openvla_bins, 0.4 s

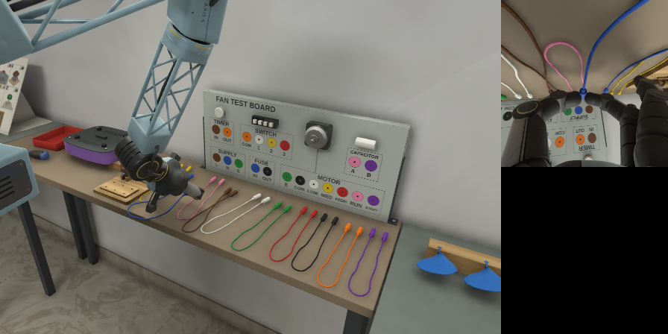R -193 69 1064, 22 33 92, -89 -32 32, 4, tips 0 -17 159, 30 94 177, 0 10 162, -30 95 176. Camera 601, 2 -89 -45

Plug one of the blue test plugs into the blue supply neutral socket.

122 141 127 130 139 131 0 128 130 126 128 128 128 128 125 124 128 128 128
